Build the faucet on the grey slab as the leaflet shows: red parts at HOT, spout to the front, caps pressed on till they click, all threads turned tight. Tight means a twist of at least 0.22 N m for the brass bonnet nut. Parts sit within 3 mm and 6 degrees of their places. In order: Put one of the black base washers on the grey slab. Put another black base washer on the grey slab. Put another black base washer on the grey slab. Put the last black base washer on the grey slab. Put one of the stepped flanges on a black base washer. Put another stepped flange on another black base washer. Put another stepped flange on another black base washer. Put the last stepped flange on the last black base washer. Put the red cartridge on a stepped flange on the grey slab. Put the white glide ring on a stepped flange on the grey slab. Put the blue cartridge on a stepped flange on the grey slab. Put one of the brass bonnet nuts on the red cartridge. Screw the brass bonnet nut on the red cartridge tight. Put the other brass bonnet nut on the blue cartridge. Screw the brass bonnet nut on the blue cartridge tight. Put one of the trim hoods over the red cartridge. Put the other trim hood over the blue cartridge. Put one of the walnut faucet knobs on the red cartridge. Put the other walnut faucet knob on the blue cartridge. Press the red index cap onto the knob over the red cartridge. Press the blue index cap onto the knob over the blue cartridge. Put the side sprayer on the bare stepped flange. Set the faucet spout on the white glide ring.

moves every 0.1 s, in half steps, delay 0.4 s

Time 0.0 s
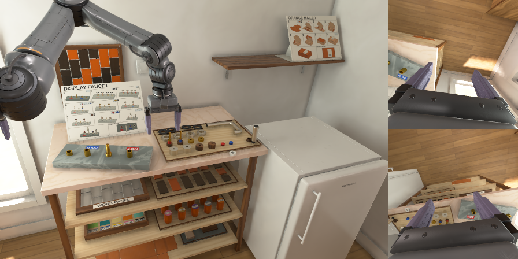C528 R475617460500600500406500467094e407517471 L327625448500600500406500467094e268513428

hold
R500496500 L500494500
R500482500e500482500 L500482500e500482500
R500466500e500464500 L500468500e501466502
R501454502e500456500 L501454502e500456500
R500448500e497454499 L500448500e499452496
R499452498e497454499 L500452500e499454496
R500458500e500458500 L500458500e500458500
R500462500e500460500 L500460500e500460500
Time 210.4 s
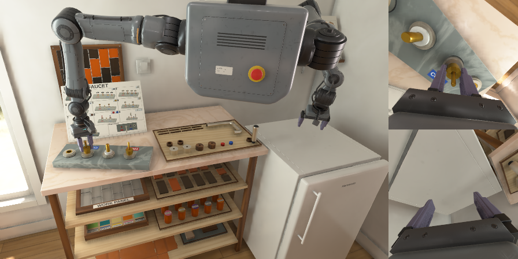C528 R648647536511588545403500524094e613521538 L379675514500600500419500441034e395535490

hold
L500502500
L500504500500506500500e501500515
L500504500500540500500e501498523
L500506500500576500500
L500506500500594500500
L499504498500602500500
L499504498500606500500
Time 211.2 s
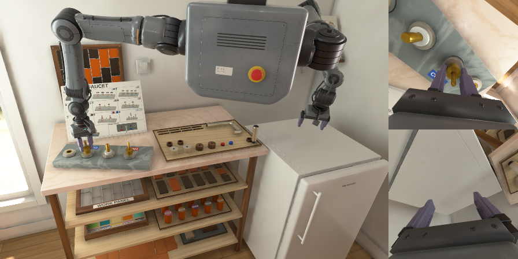C528 R648647536511589545403500524094e613521538 L379675514500600500418500442034e395535490

L499504498498606501500
L499504498500604500500
L497504499500604500500
L497504499498606501500
L497504499500606500500e501504508
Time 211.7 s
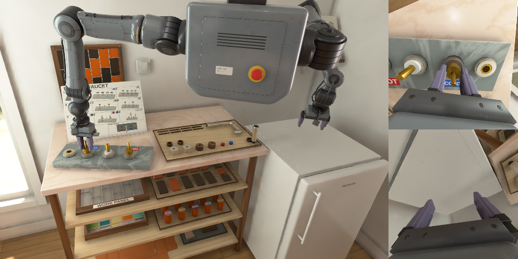C528 R648647536511588545403500524094e613521538 L379675514500600500403500525034e396533494

L497504499500604500500
L498504501500604500500
L498504501500606500500
L498504501501606502500
L498504501501606502500
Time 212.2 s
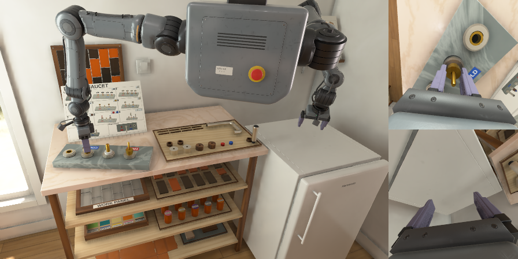C528 R648647536511588545403500524094e613521538 L380675514501600500468500595034e396533497

L498504501500606500500e500502500
L498504501500604500500
L499504503500604500500
L499504503500606500500
L499504503500606500500
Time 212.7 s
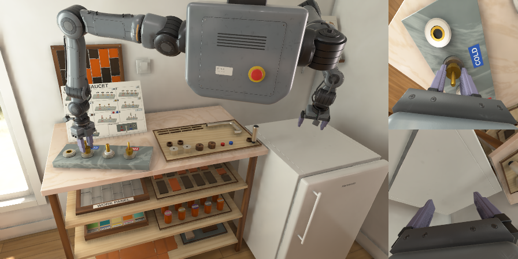C528 R648647536511589545403500524094e613521538 L379675513500600500562500578034e396532499

L499504503500604500500
L499504503502606499500
L501504502499606498500
L501502502499604498500
L501502502499606498500
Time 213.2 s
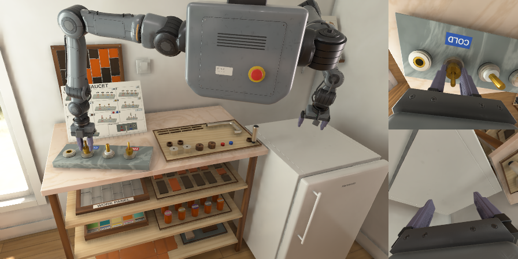C528 R648647536511589545403500524094e613521538 L379675513500600499600500490034e397532501

L501504502500602500511
L501502502500568500500
L501502502499526498500
hold
L501502502500500500500
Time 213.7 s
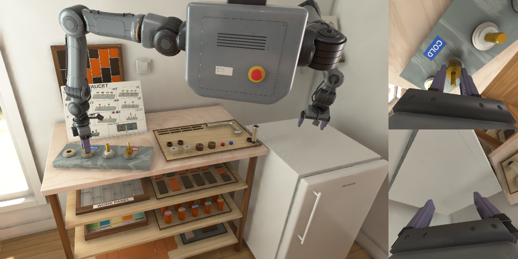C528 R648647536511589545403500524094e613521538 L379675513500600500554500416034e397532503

hold
L500500500500496500500
L500500500500462500500
L500500500500420500500e497500486
L499500498500398500500
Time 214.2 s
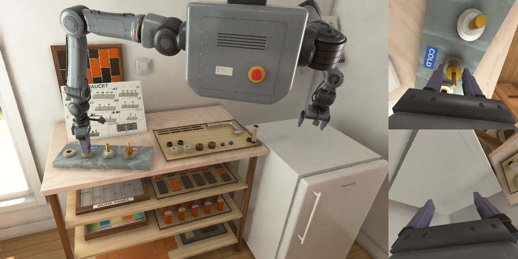C528 R648647536511588545403500524094e613521538 L379675514500600500516500401045e397532503

L500500500500392500500
L499500498498392501500
L500500500500392500500
L500500500501392502500
L500500500500392500500
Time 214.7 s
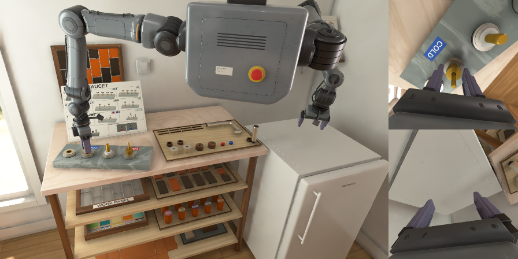C528 R648647536511588545403500524094e613521538 L379675514500600500554500416045e397533501

L503500501500392500500
L500500500500392500500
L500500500500392500500
L500500500500392500500e499500490
L500500500500392500500
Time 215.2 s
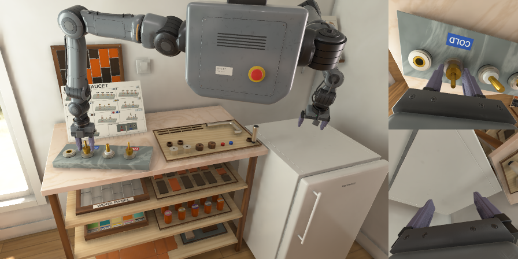C528 R648647536511589545403500524094e613521538 L379675514500600500599500515045e396533500

L500500500498392501500
L500500500498392501500
L500500500500394500500
L499500498500394500500e497504486
L500500500501392502500
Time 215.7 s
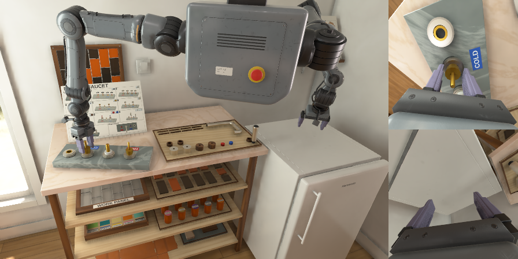C528 R648647535511589545403500524094e613521538 L379675514500600500537500593045e396533499

L501500502501392502500
L500500500500392500500
L500500500500392500500
L499500498500392500500
L500500500500392500500e498506488
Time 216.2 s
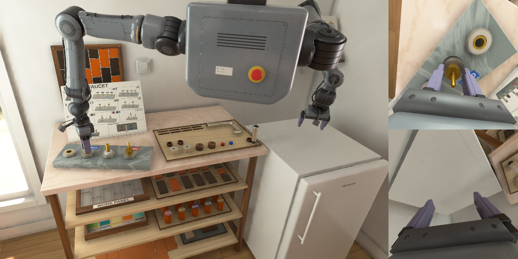C528 R648647536511589545403500524094e613521538 L379675514500600500439500579045e396533496

L500500500500392500500
L501500502500392500500
L500500500500392500500e498506482
L500500500500392500500
L500500500500396500500
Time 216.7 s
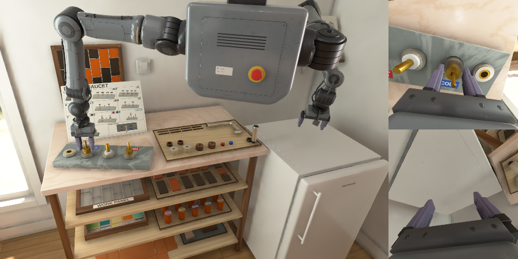C528 R648647536511588545403500524094e613521538 L379675513500600500400500498045e395534494

L500500500500430500500
L500500500500472500500
hold
L500500500500500500460
L500500500500502500460
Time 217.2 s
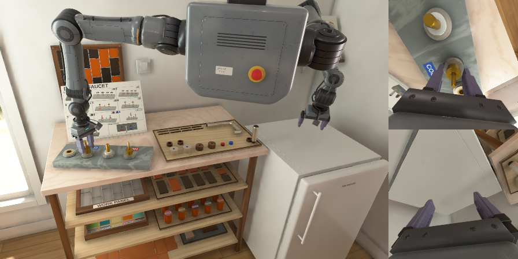C528 R648647535511589545403500524094e613521538 L379675514500600500451500413045e395536489

L500502500500502500460
hold
L500500500500500500463
hold
hold
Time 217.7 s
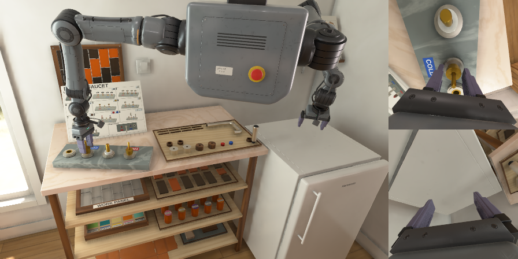C528 R648647536511589545403500524094e613521538 L379675514500600500471500404044e395536489

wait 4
L500500500500546500500
L500500500500592500500
L500500500500606500500
L501500502500608500500
L501500502499608498500e501498508
L500500500499608498500
